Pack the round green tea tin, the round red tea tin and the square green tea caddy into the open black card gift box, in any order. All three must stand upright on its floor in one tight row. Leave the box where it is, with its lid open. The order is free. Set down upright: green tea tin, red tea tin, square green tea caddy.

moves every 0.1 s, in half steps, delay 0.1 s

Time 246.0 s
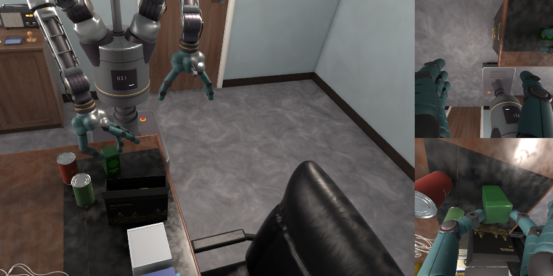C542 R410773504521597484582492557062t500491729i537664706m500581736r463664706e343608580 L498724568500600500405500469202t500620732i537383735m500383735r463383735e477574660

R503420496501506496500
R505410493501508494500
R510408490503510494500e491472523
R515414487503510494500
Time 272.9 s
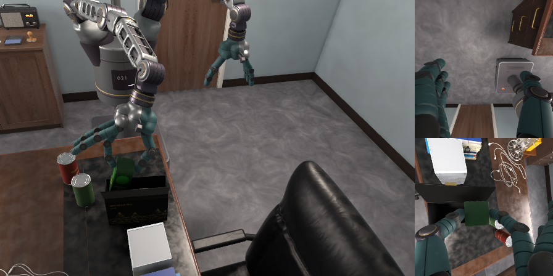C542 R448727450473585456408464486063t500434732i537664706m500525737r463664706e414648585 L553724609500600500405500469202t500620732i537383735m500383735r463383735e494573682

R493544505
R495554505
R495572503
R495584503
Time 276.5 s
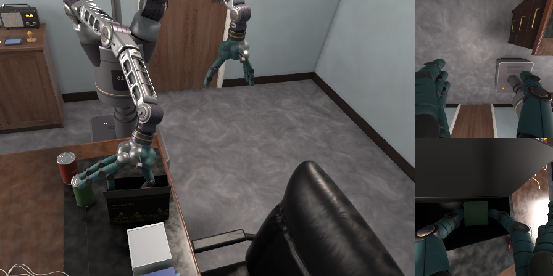C542 R446770450473585455408463486067t500429732i537664706m500524736r463664706e417666583 L553724609500600500405500469202t500620732i537383735m500383735r463383735e494573682

Rm500502501
R495496503
R495494503m500502501
R495482503m500501501
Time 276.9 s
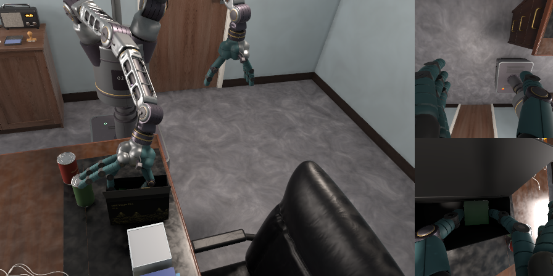C542 R446770450472585455408463486068t500429732i537664706m500525737r463664706e417666583 L553724609500600500405500469202t500620732i537383735m500383735r463383735e494573682

R495462503m500500501
R497430504m500498500
R497406506m500497499
R497394506502500500500m500501498
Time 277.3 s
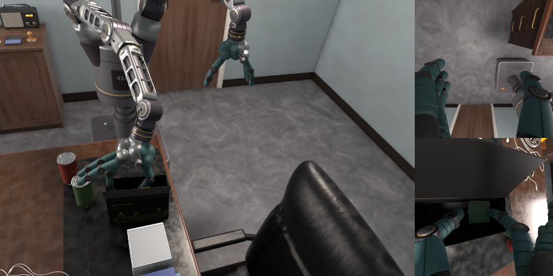C542 R445764450473585455408463486068t500429732i537664706m500526738r463664706e417660584 L553724609500600500405500469202t500620732i537383735m500383735r463383735e494573682

R490400508504498501500m500504499
R476422518507494504500m500505499
R462442529511490506500m500502498
R447464543517484509500
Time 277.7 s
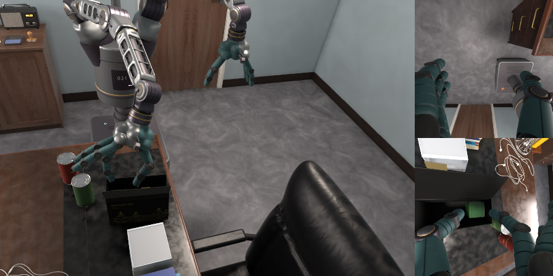C542 R443744452473586457409462482071t500429732i537664706m500528736r463664706e415642587 L553724609500600500405500469202t500620732i537383735m500383735r463383735e494573681

R437480549520478510500m500500499
R430494554524474511500m500501500
R430502554524474511500
R430510554525474509500
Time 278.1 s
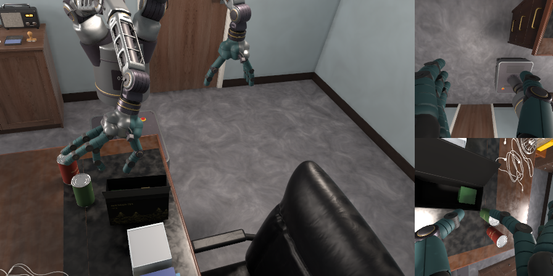C542 R432741460473589462416460464070t500429732i537664706m500528734r463664706e410629590 L553724609500600500405500469202t500620732i537383735m500383735r463383735e494573681

R430516554527474509500
R431518552527474509500
R433520550525474507500
R433520550525474507500
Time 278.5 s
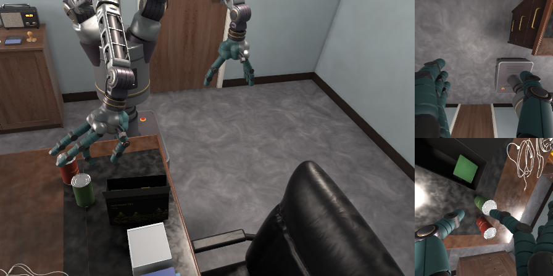C542 R418744471474592472429462441071t500429732i537664706m500528735r463664706e402618591 L553724609500600500405500469202t500620732i537383735m500383735r463383735e494573681

R431522552525472507500
R435524552526472505500
R433524550526472503500
R433522550526474503500
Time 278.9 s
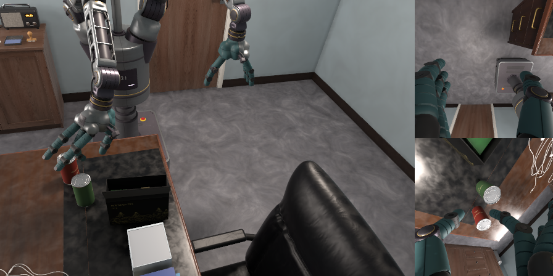C542 R405750481474595481446470422071t500429732i537664706m500528735r463664706e392612589 L553724609500600500405500469202t500620732i537383735m500383735r463383735e494573681

R433522550524474503500
R433524550524472501500
R433524550524472501500
R431526552522474500500
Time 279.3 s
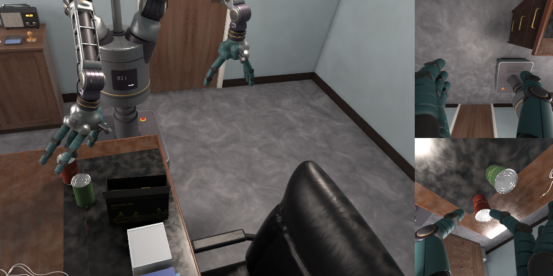C542 R392755491475596491465483408071t500429732i537664706m500528735r463664706e381608587 L553724609500600500405500469202t500620732i537383735m500383735r463383735e494573681

R435526552518478500500
R445518542513488498500
R462510529508496500500
R483504515504500501500
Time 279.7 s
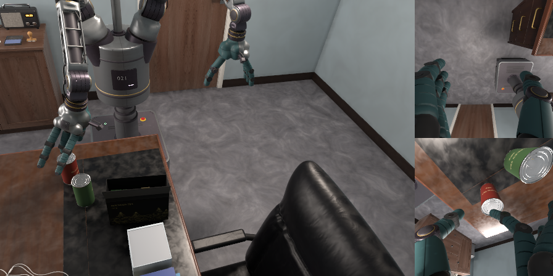C542 R378761501476597499481494402071t500429732i537664706m500528735r463664706e371606585 L553724609500600500405500469202t500620732i537383735m500383735r463383735e494573681

R493500505
hold
R498496502
Rt500516500m500507499
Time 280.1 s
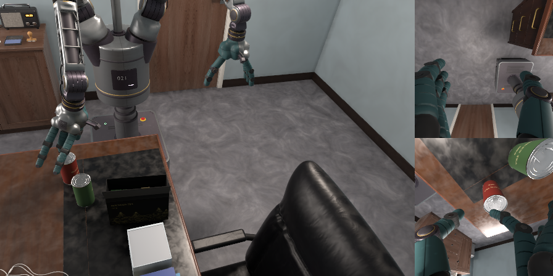C542 R376762503475597501482496402071t500429732i537664706m500528735r463664706e370606585 L553724609500600500405500469202t500620732i537383735m500383735r463383735e494573681

Rt500513502m500511502
Rt500512502m500513503
Rt500512502m500513503
Rt500513501m500513502
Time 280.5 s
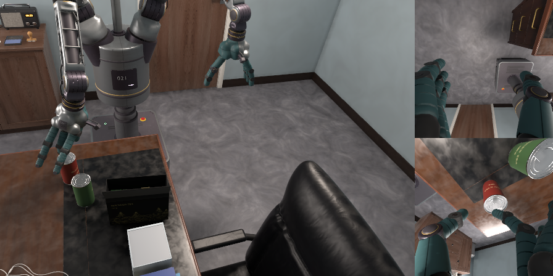C542 R376762503475597501482496402070t500442733i537664706m500540737r463664706e370606585 L553724609500600500405500469202t500620732i537383735m500383735r463383735e494573681

Rt500514500m500513502
Rt500514500m500513502
Rt500514499m500513501
Rt500514499m500513501
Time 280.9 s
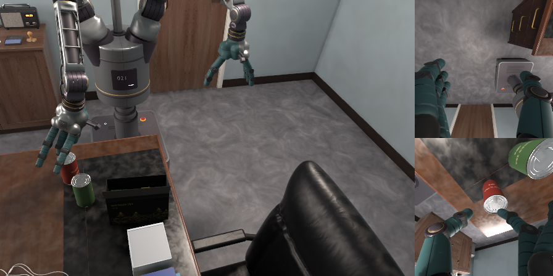C542 R376762503475597501481496402070t500456734i537664706m500553739r463664706e370606585 L553724609500600500405500469202t500620732i537383735m500383735r463383735e494573681

Rt500514498m500513500
Rt500513499m500513500
Rt500509499m500511499
Rm500510499
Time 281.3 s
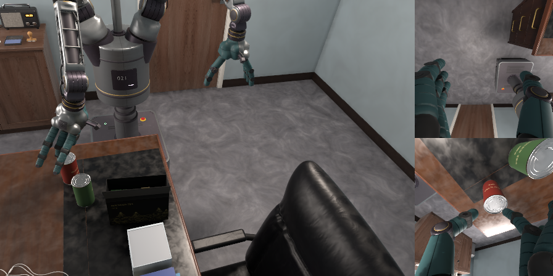C542 R376762503475597501481496402069t500472732i537664706m500569740r463664706e370606585 L553724609500600500405500469202t500620732i537383735m500383735r463383735e494573681

Rm500509498
Rm500509498
R498498500m500509498
Rm500509498
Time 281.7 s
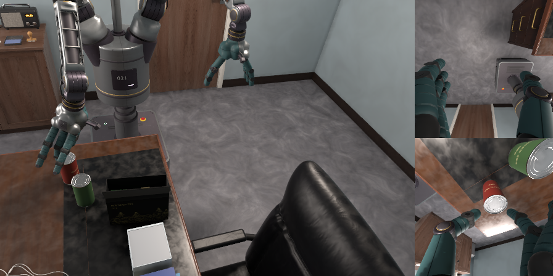C542 R376762503475597501481496402078t500477732i537664706m500582737r463664706e370606585 L553724609500600500405500469202t500620732i537383735m500383735r463383735e494573681

R500498500m500509498
Rm500507498
hold
hold
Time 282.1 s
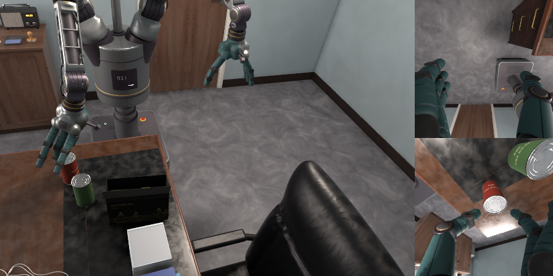C542 R377762502475597501481496402087t500477732i537664706m500592735r463664706e371606585 L553724609500600500405500469202t500620732i537383735m500383735r463383735e494573681

R496510499
R495524495498500500500
R493540495
R494544497
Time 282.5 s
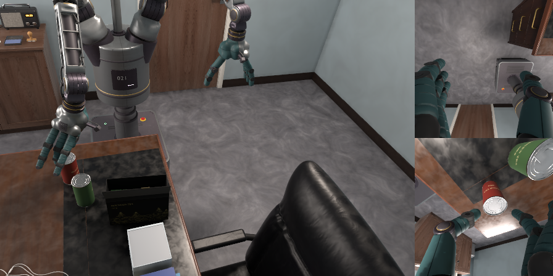C542 R376764502475597501481496402088t500477732i537664706m500593735r463664706e371608584 L553724609500600500405500469202t500620732i537383735m500383735r463383735e494573681

R496536501
R498522502
R496508501
hold
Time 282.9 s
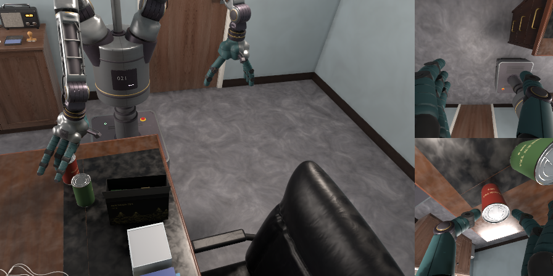C542 R376772501475597500481496402088t500477732i537664706m500593735r463664706e372612581 L553724609500600500405500469202t500620732i537383735m500383735r463383735e494573681

hold
hold
Rt500511499m500490501
hold
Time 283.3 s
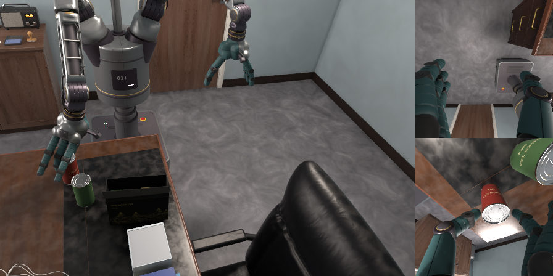C542 R376773501475597500481495402088t500477732i537664706m500593735r463664706e372612581 L553724609500600500405500469202t500620732i537383735m500383735r463383735e494573681

Rm500491501
Rt500508498m500494500
Rt500509497m500493500
Rt500510496m500491500
Rt500510495m500489500
Rm500487501
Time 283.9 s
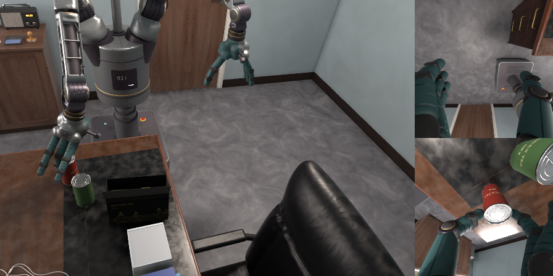C542 R376773501475597500481495402071t500488731i537664706m500586735r463664706e372612581 L553724609500600500405500469202t500620732i537383735m500383735r463383735e494573681

Rt500507496
Rt500504497
hold
hold
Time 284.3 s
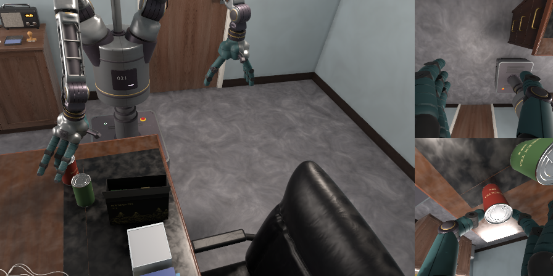C542 R376773501475597500481495402070t500488730i537664706m500586735r463664706e372613581 L553724609500600500405500469202t500620732i537383735m500383735r463383735e494573681

R500488502
R500476500
R500458500500496498500
R500442500500490498500
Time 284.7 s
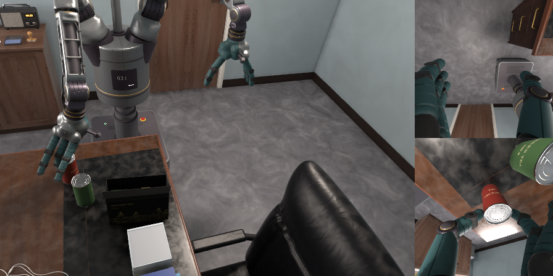C542 R376770501475597500482495402070t500487730i537664706m500585735r463664706e371610582 L553724609500600500405500469202t500620732i537383735m500383735r463383735e494573681

R504426499500482498500
R509418496499474496500
R514418493501466496500
R516422493501464496500
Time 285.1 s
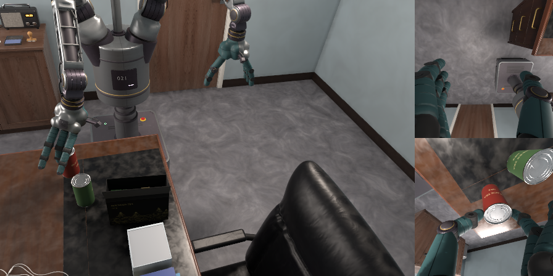C542 R377758500478597497494495400070t500487730i537664706m500585735r463664706e367603587 L553724609500600500405500469202t500620732i537383735m500383735r463383735e494573681

R521426488501464496500
R525430485501464496500
R528436483499466496500
R532442480499468496500
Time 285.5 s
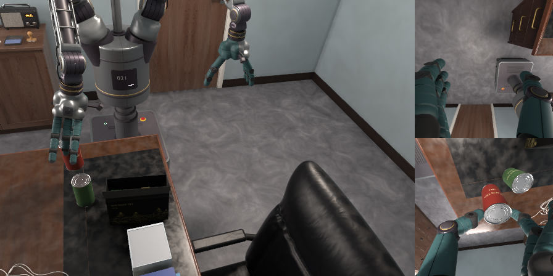C542 R382743498482598491521495402070t500487730i537664706m500585735r463664706e361595592 L553724609500600500405500469202t500620732i537383735m500383735r463383735e494573681

R537446479499468496500
R540450475499468494500
R544454472497466493500
R549458469497466493500
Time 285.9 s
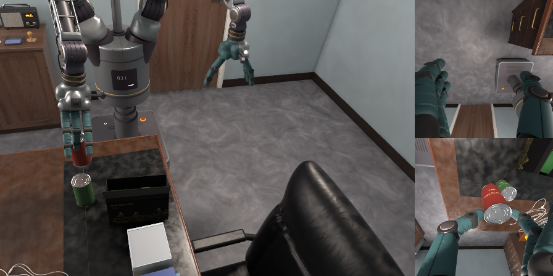C542 R390732493488598487544494411070t500487730i537664706m500585735r463664706e357593594 L553724609500600500405500469202t500620732i537383735m500383735r463383735e494573681

R555462468495466493500
R556468466495464493500
R558474465495464493500
R560476463493464493500
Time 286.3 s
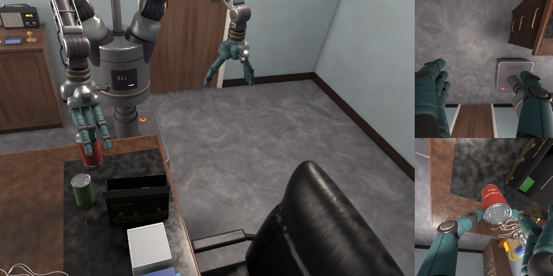C542 R402725486496599484566491425070t500487730i537664706m500585735r463664706e356594592 L553724609500600500405500469202t500620732i537383735m500383735r463383735e494573681

R562482463493464493500
R563484461493462493500
R563486461491462492500
R561490459492462490500
